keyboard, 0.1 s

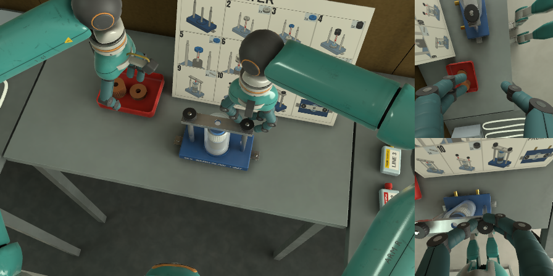R 85 740 372, 0 100 1, 97 1 -24, 18, tips 0 -19 144, 12 7 143, -12 25 147. L -164 686 416, -1 100 -1, -42 -1 -91, 60, tips 0 39 145, 12 -38 147, -12 -38 146. Base. Camera 905, 0 91 41, 100 0 0

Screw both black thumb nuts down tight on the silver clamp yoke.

R> r5 z16 thumb 0 -7 1 index 0 14 2 middle 0 3 0
